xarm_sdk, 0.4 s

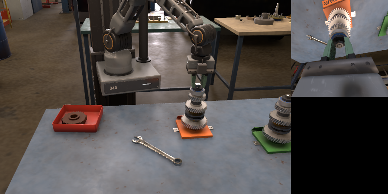R 490 244 220, 0 0 -100, 26 96 0, 28. Base. Camera 1307 -186 636, -85 23 -47, 26 97 0
arm.set_servo_cartesian([489.9, 244.3, 219.6, 179.9, -0.1, 164.8])
arm.set_gripper_position(252)
base.move(0.0, 0.0, 0.0)

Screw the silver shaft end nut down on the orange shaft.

arm.set_servo_cartesian([490.0, 244.6, 220.5, 179.9, 0.0, 214.8])
